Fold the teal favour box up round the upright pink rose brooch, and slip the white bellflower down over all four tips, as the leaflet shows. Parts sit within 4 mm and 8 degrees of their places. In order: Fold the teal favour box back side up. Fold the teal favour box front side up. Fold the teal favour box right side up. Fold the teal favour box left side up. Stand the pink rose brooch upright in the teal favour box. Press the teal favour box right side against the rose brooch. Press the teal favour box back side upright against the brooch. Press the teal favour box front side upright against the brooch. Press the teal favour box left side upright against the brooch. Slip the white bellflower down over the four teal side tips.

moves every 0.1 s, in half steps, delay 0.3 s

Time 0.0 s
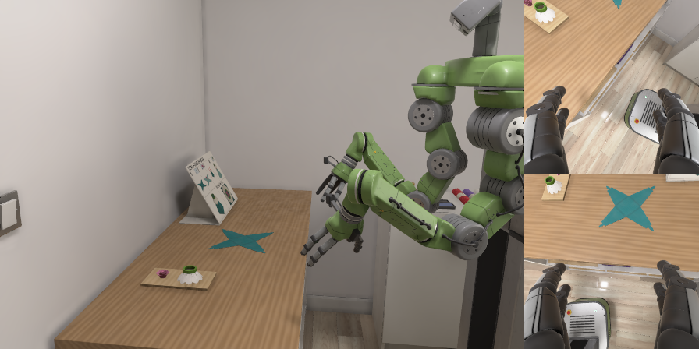C513 R560613647445583493501509600126t518426647i518574647m482574647r482426647e638607608 L546613519480583552589493545126t518574647i518426647m482426647r482574647e624597504

R503498499 L503498499
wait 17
R499496506502502501500 L498498495496500503500t500499500i500501500m500501500r500499500
R486480542512516504500t500506500i500494500m500494500r500506500 L484486470480500517500t500494500i500506500m500506500r500494500
R473462581523530507500t500512500i500489500m500489500r500511500 L467472441464500531500t500488500i500512500m500512500r500488500
R472454596527536509500t500511500i500489500m500489500r500511500 L458466423453498537500t500489500i500511500m500511500r500488500
R474450597526538511500t500509499i500490499m500490499r500511499 L457464416449498535500t500491500i500511500m500511500r500489500
R477444591527540513500t500506500i500489500m500489500r500511500 L461458413448498532500t500494500i500511500m500511500r500489500
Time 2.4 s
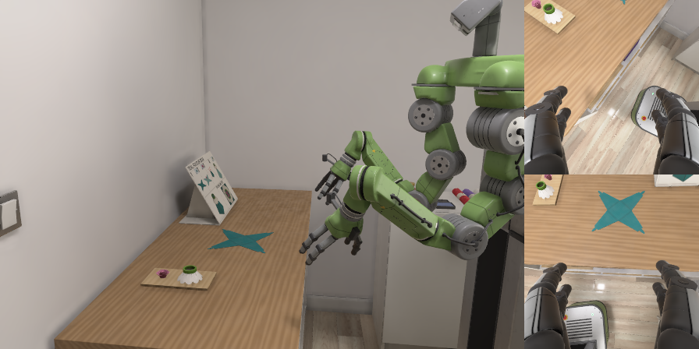C513 R557610653444583502509503600124t518430647i518570647m482570647r482430647e637607610 L543611515473586544589505545124t518570647i518430647m482430647r482570647e624597504

R479438586528540516500t500505500i500489500m500489500r500511500 L462452410448496532500t500495500i500511500m500511500r500489500
R485432580527538518500t500505500i500488500m500488500r500512500 L466442407446494531500t500495500i500511500m500511500r500489500
R488426577528536521500t500507500i500489498m500489498r500511498 L470434407443494530500t500493500i500511497m500511497r500489497
R489420571527534522500t500508500i500489493m500489493r500511493 L478428411443494525500t500492500i500511493m500511493r500489493
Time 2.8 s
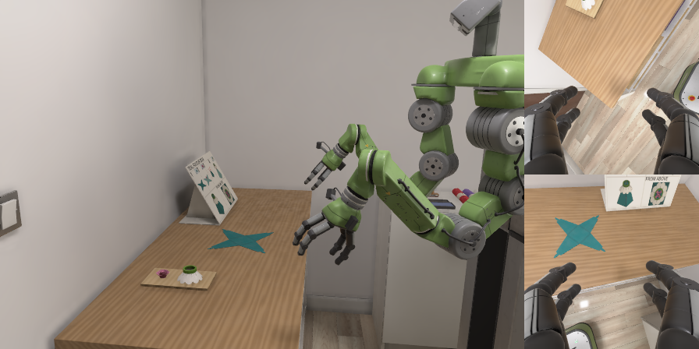C513 R551599674442575533536487592098t518442647i518556647m482556647r482445647e630606616 L533603496451586512583542537097t518558647i518445647m482445647r482555647e622596504

R491416567528534525500t500508500i500488487m500488487r500512487 L481420412444494523500t500492500i500512488m500512488r500488487
R493412559527532527500t500509497i500488486m500488486r500512486 L486412417442494522500t500491497i500512487m500512487r500488487
R495410551528530529500t500509494i500489491m500489491r500511491 L493408420440492522500t500491494i500511491m500511491r500489491
R497404546529526532500t500509491i500489496m500489496r500510496 L501402427441492520500t500491490i500510495m500510495r500490496
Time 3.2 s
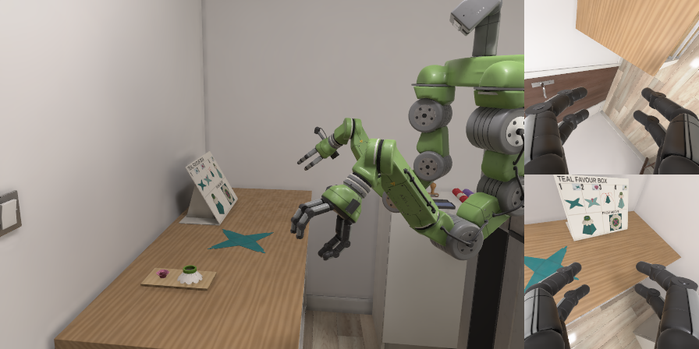C513 R548583691445558560561478576074t518451647i518540642m482540642r482460642e623605621 L526588475435573477571568517073t518549647i518460642m482460642r482540642e621596503

R499402538529524532500t500510488i500490499m500490499r500510499 L504398433440490517500t500490487i500509498m500509498r500491498e499498502
R499398529530520535500t500511489i500494499m500494499r500506499 L510394440439490514500t500489489i500506499m500506499r500494499
R498396521531518536500t500509494i500495500m500495500r500505500 L514392449440490513500t500491494i500505500m500505500r500495500
R499394511531514536500t500507498 L517392457438488512500t500494498r500497500
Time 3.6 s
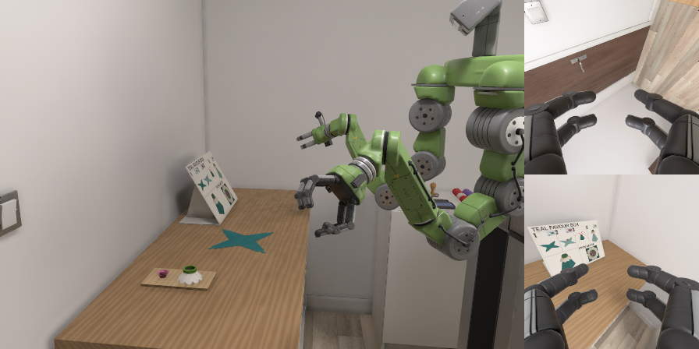C513 R547563703450533580579481558048t518463639i518526631m482526631r482474631e617603624 L525567458428547448560579488048t518537639i518473631m482473631r482526631e619597503

R497392501531510536500t500505500i500498500m500498500r500502500 L519392467437488509500t500495500
R497394492533506537500t500505500 L522392478438488507500t500495500
R495396484534502535500t500504499i500498499m500498499r500502499 L524394487439486505500i500501499m500501499r500499499
R494396472534498535500t500505499i500495498m500495498r500505498 L523396498440486504500t500495498i500506497m500506497r500494497
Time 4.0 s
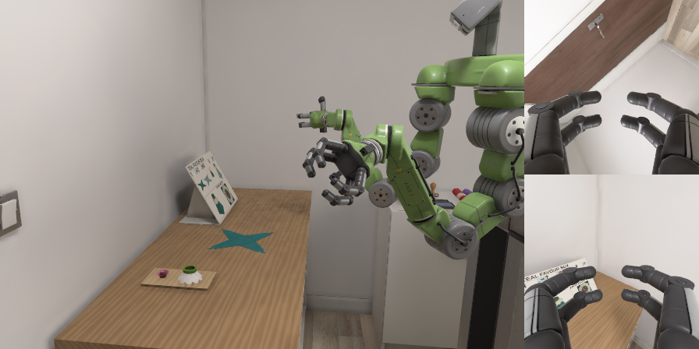C513 R546540707456502590589492544031t518474631i518520631m482520631r482480631e612602626 L527544447431513429556571458031t518526630i518479631m482479631r482521631e617596503

R490398462534494535500t500501500i500499500m500499500r500501500 L523398507441486502500t500499500i500501500m500501500r500499500
R487402451536490531500t500501501i500502501m500502501r500498501 L521404515440486499500t500497499i500505499m500505499r500496499
R481408444537484529500i500503501m500503501r500497501 L518410522438486498500t500500501i500497502m500497502r500503502
R476414432536478527500 L514416534439486496500
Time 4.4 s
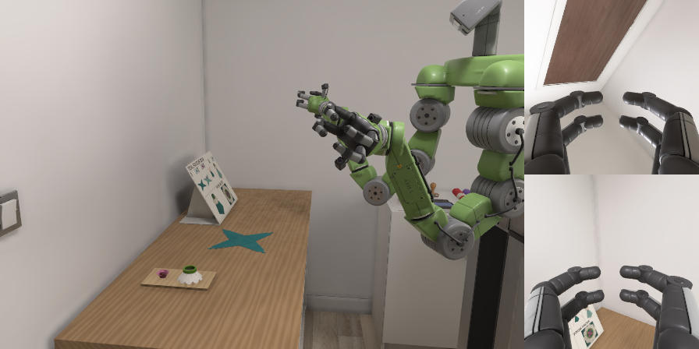C513 R545517703460470587590505543022t518480630i518517630m482517630r482483630e606600627 L532520445437479425560549437022t518520630i518482629m482482629r482517629e615596502

R471424423536476522500 L513422542440486495500
R469432415536472518500t500500499 L509430549440486495500
R462442410536468513500 L504438555441484493500
R458456405534464508500e488500496 L496446561440484490500
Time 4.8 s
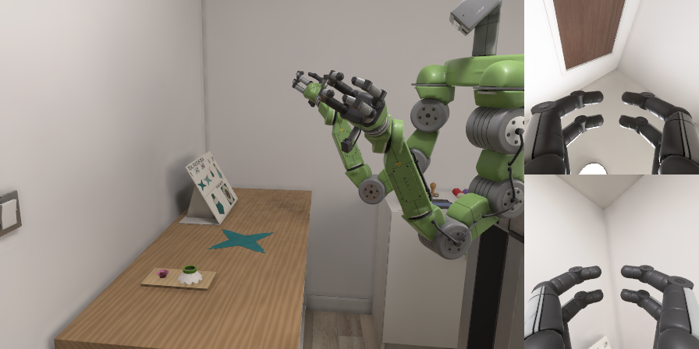C513 R539497690459442571582510556024t518480631i518520631m482520631r482480631e602599627 L535500452444450434568517429023t518520630i518481631m482481631r482519631e613596502

R458468405531464504500 L494456562443486489500
R471482432521474502500 L494474544461492494500
R486492462512484499500 L498488526479496498500
R491500478508490497500 L499496515486498497500
